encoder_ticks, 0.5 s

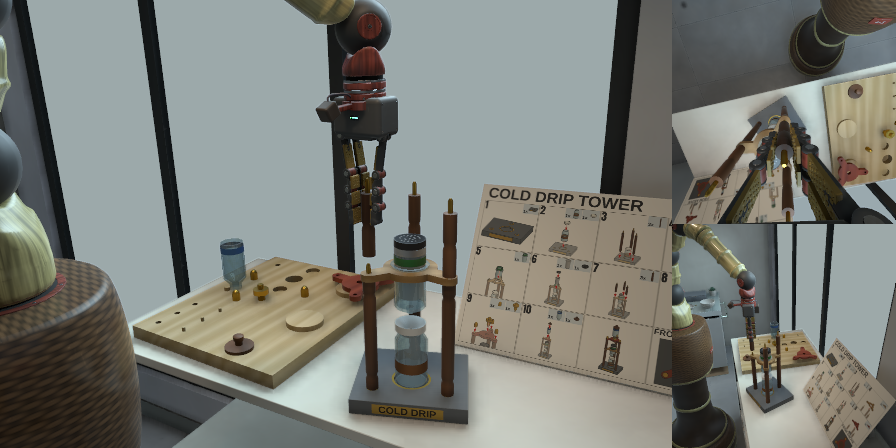R joints 32 9 28 90 0 53 -37, 508 -300 1154, 0 0 -100, -8 100 0, 20. Torso joints 342. Base. Camera -122 -916 1403, 64 71 -29, 73 -68 -4
2416,2152,2365,3068,2052,2653,1622,20,342,0,0,2048

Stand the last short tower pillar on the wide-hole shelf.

2415,2148,2366,3072,2052,2651,1624,10,342,0,0,2048
